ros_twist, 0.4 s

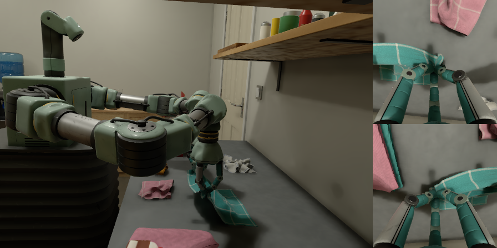R 519 -201 104, 0 0 -100, 62 79 0, 1, tips 0 -5 147, 8 7 147, -8 6 146. L 519 -35 102, 0 0 -100, -67 74 0, 2, tips 0 7 147, 10 -4 147, -8 -6 147. Base. Camera 386 -898 443, 10 98 -20, 100 -9 4

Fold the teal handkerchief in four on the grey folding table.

right_twist: {linear: {x: -0.009, y: 0.024, z: 0.057}, angular: {x: 0.00, y: 0.00, z: 0.00}}
right_gripper: {position: 0.011}
right_thumb: {thumb_x: 0.000, thumb_y: 0.000, thumb_z: 0.000}
right_index: {index_x: 0.000, index_y: 0.000, index_z: 0.000}
right_middle: {middle_x: 0.000, middle_y: 0.000, middle_z: 0.000}
left_twist: {linear: {x: -0.007, y: 0.022, z: 0.057}, angular: {x: 0.00, y: 0.01, z: -0.03}}
left_gripper: {position: 0.011}
left_thumb: {thumb_x: 0.000, thumb_y: 0.000, thumb_z: 0.000}
left_index: {index_x: 0.000, index_y: 0.000, index_z: 0.000}
left_middle: {middle_x: 0.000, middle_y: 0.000, middle_z: 0.000}
cmd_vel: {linear: {x: 0.000, y: 0.000}, angular: {z: 0.000}}
